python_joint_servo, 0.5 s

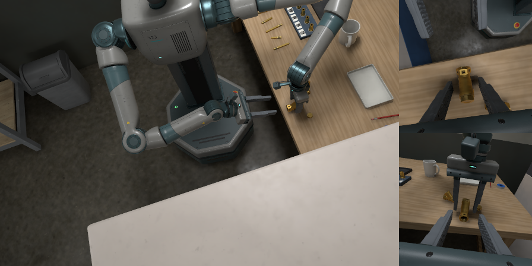R joints 64 2 -95 106 43 -27 22, 375 346 98, -9 91 -41, 100 9 -1, 60. L joints -39 97 14 132 77 -68 -37, 364 459 37, -1 0 -100, -100 -9 1, 59. Torso joints 710. Camera 1033 223 1446, -40 -13 -91, 14 97 -20
right.servo_j([1.111, 0.038, -1.666, 1.858, 0.755, -0.479, 0.381])
right.gripper.move(0.060)
left.servo_j([-0.682, 1.686, 0.250, 2.306, 1.337, -1.195, -0.650])
left.gripper.move(0.059)
torso.move(0.710)

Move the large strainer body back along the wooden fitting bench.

right.servo_j([1.112, 0.038, -1.666, 1.857, 0.756, -0.478, 0.381])
left.servo_j([-0.703, 1.704, 0.247, 2.301, 1.328, -1.166, -0.641])
left.gripper.move(0.020)
